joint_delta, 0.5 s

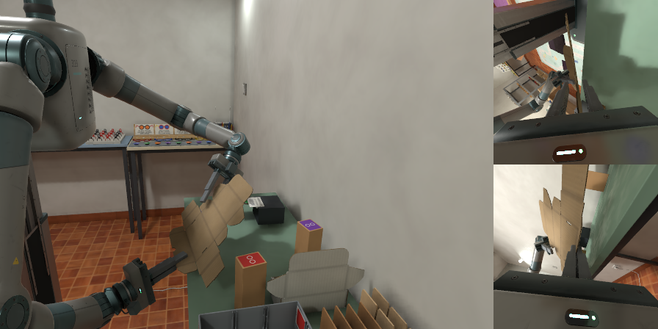R joints 0 38 -77 92 -120 -58 49, 375 -82 58, 83 54 12, 13 2 -99, 2. L joints 55 35 -78 90 111 -76 -26, 470 76 158, -51 -56 -65, 74 10 -67, 35. Torso joints 884. Base. Camera 381 -886 619, 21 93 -31, 98 -21 3

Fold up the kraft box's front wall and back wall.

R500500500499499499501498 L498482499494492507510465 B500500500
